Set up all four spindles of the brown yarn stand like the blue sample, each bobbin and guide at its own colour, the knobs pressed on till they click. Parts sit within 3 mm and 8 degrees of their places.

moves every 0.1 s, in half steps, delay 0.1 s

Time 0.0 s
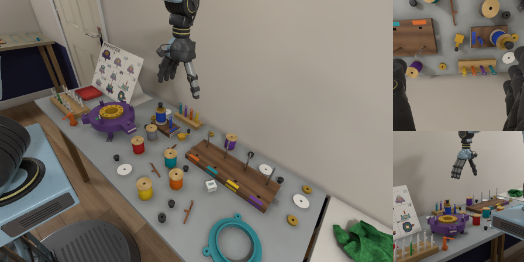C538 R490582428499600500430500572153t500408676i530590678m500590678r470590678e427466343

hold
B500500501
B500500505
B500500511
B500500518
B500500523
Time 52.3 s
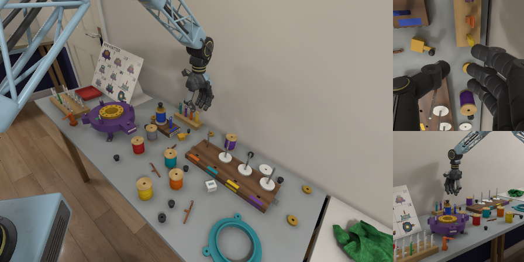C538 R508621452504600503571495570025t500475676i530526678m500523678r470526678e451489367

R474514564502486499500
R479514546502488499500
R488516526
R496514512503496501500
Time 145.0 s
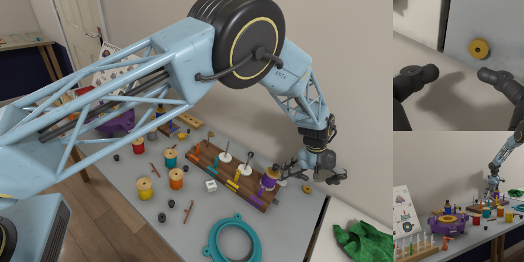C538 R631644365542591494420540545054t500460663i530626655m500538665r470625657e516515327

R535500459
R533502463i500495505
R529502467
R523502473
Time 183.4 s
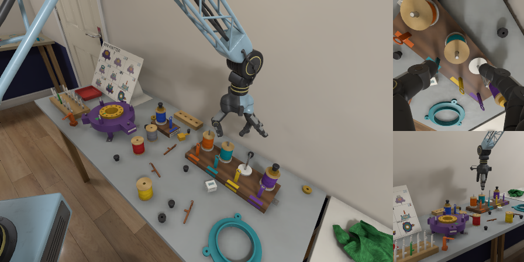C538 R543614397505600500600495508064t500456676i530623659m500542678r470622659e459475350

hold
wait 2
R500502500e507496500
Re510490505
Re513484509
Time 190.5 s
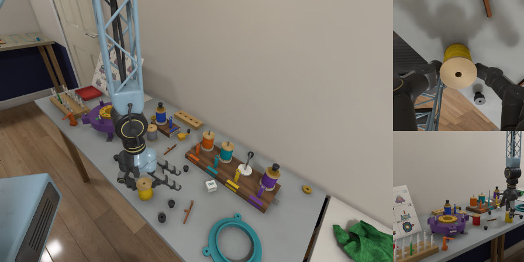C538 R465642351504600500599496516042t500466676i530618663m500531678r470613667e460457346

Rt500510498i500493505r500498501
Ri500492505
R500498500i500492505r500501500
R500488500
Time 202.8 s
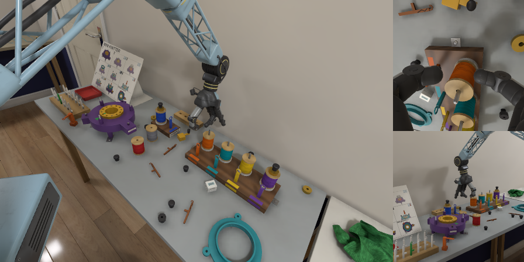C538 R515632421487596473571528565043t500466658i530624658m500532660r470624657e465491373

R493538485476504510500
R493538488480504510500
R496534490487502506500
R498528497
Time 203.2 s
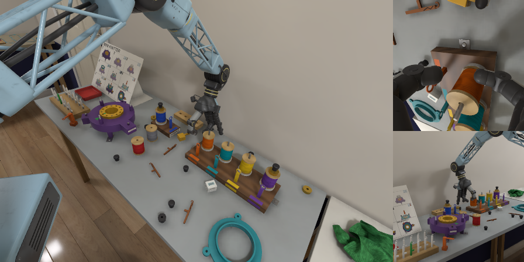C538 R513639419480590462570540559043t500466658i530623658m500532660r470625657e467501377

R500520500
R500510500
hold
R499504498i500502498
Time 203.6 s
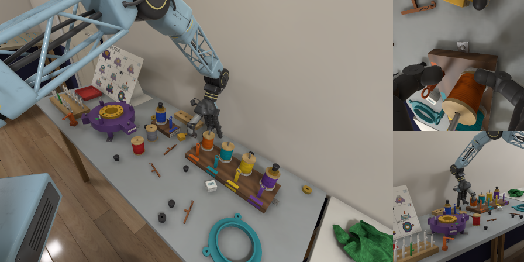C538 R513642419481590461570541559043t500466658i530623658m500532660r470625657e468505378

hold
R500502500i500503497
hold
R500502500
R499504498i500504496
R494504499
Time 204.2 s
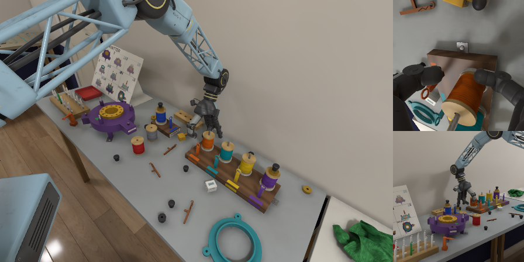C538 R513642419481590461570540559043t500466658i530623658m500532660r470625657e468505378

R486502500
R474502500i500504495
R461502501
R450502499
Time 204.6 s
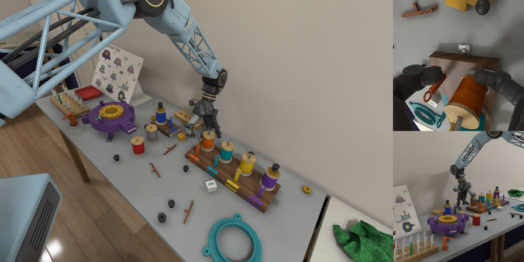C538 R511643419481590461570540559043t500466658i530625656m500532660r470625657e466504379

R445502499
R447502498i500504495
R452502499i500502497
R462500500i500504495
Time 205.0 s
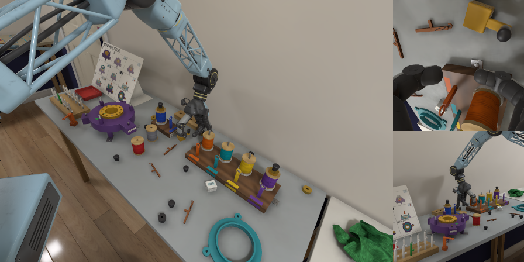C538 R501643419481590461570540559043t500466658i530625656m500532660r470625657e461500379

R469500500i500503496
R480502498i500503495
R487500499i500504495
R494490499i500505494
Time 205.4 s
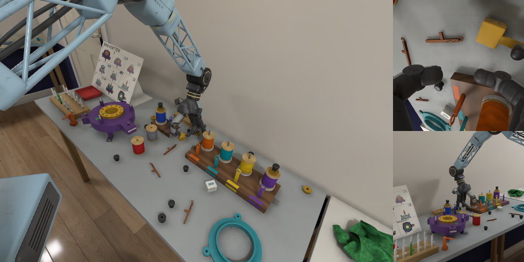C538 R495643419481590461570540559043t500466658i530626656m500532660r470625657e458498380

R498476501499500503500i500505493
R508468509504510500500i500505494
R515468516508522497500i500502498
R522480524512532493500i500501499
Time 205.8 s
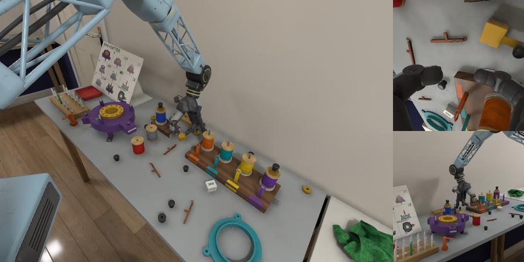C538 R495638420480591464573539557043t500466658i530626655m500532660r470625657e458494378

R526494531512538490500i500501499
R527500532514542489500i500501499
R527504532515542486500
R527502532515542486500
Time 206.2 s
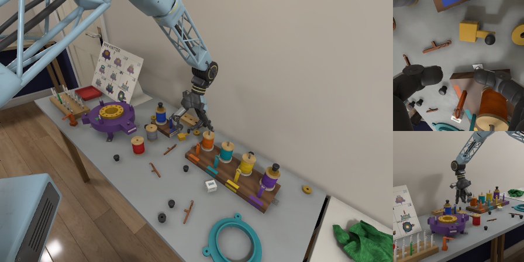C538 R500637426478595477588529538043t500466658i530624657m500532660r470625657e459492376

R524504534512542485500i500501499
R524504534511542484500
R524504534510542482500
R525502532510540482500
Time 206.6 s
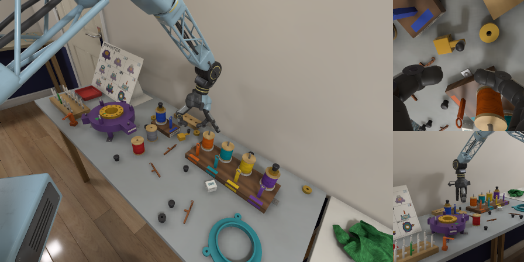C538 R505638433483598489597519515043t500466658i530624658m500532660r470625657e458491376

R525506532507540481500
R522510531505536482500
R517514527504532483500
R514520522502526489500
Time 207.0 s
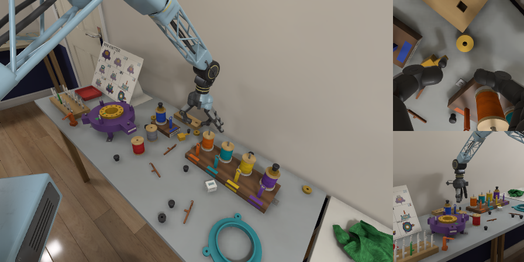C538 R510639440495600498599505485043t500466658i530623658m500532660r470625657e451494380

R512526516502518492500
R508526509501510494500
R503520505
R500510500501502497500
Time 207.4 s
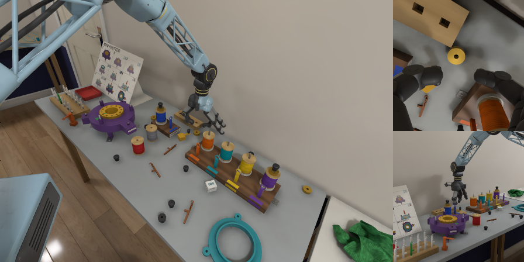C538 R513644443500600499597500474043t500466658i530623658m500532660r470625657e450497383

R500504500
hold
hold
R498506501
